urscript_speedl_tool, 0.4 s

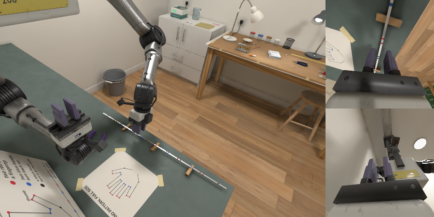R -219 314 347, 0 -100 0, 58 0 81, 20. L -50 584 541, -11 98 -16, 55 19 82, 25. Camera 632, 6 65 76, 100 -9 0

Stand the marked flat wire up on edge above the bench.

speedl(in_tool([0.000, 0.000, 0.000, 0.00, 0.00, 0.00]), a=5) # right
rq_move(201) # right
speedl(in_tool([-0.001, 0.007, 0.044, 0.39, 0.00, 0.00]), a=5) # left
rq_move(200) # left
